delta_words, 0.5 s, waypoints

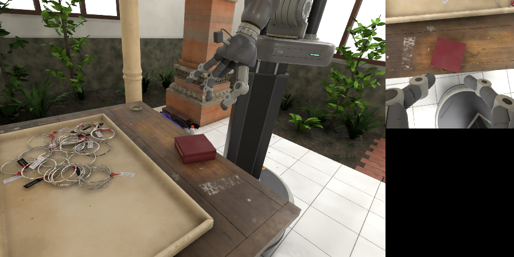R 88 200 583, -33 91 -23, -53 2 85, 50, tips 0 -37 176, 30 125 157, 0 35 178, -30 122 159. Camera 366, 4 46 89, 100 -8 0

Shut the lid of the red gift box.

done
